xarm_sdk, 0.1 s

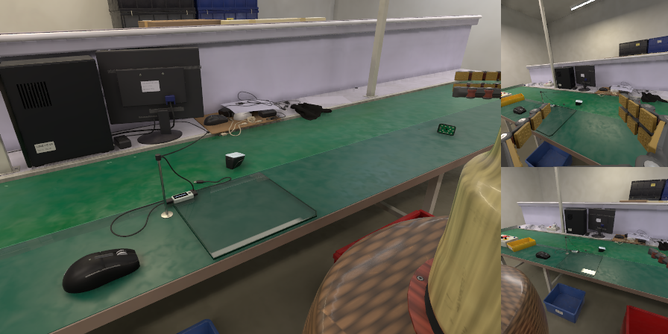R 373 -483 1030, 89 46 -7, 46 -89 -4, 132. Camera 16 247 1181, 77 -47 -44, -53 -85 -1
arm.set_servo_cartesian([373.2, -483.0, 1029.9, -150.0, -85.3, -2.8])
arm.set_gripper_position(850)

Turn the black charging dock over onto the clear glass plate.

arm.set_servo_cartesian([373.6, -482.8, 1030.0, -150.0, -85.3, -2.8])
arm.set_gripper_position(592)
